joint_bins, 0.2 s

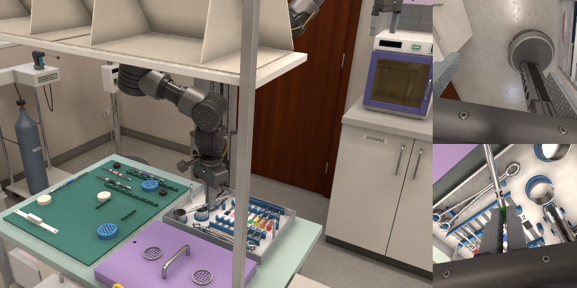R joints 80 54 -99 92 -73 -6 35, 499 -424 109, 0 0 -100, -100 -4 0, 7. L joints -12 140 26 114 -72 46 139, 400 411 510, 0 0 -100, 0 -100 0, 110. Torso joints 928. Base. Camera 1314 -957 760, -75 50 -43, 55 83 1

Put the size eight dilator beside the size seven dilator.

131 107 124 126 127 128 119 0 128 128 128 128 128 128 128 255 128 128 128 128
